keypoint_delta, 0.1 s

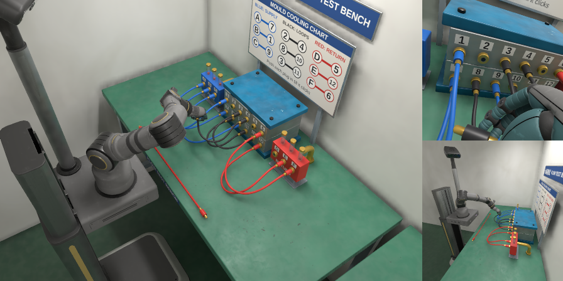R -63 1053 1149, -8 91 41, 100 6 5, 10, tips 13 28 104, 20 51 105, 5 50 105. Base. Camera 1190, 0 72 69, 100 0 0

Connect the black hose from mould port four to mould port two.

R509493506525499510504498501t501518494i498491497m500491496
